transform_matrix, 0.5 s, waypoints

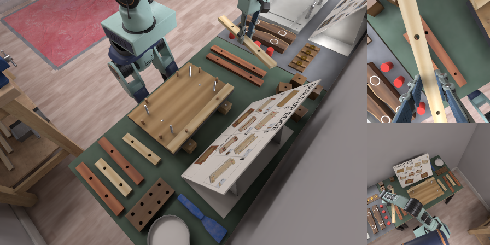R 434 225 142, 1 0 -100, -35 -94 -1, 31. Base. Camera 734 -465 706, -35 34 -87, 75 66 -5
matrix: 0.938 -0.346 0.011 0.434 -0.346 -0.938 0.004 0.225 0.009 -0.008 -1.000 0.142; gripper: 0.031
base: 0.000 0.000 0.000

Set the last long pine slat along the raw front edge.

matrix: 0.596 -0.803 0.006 0.370 -0.803 -0.596 -0.002 0.043 0.005 -0.003 -1.000 0.168; gripper: 0.000
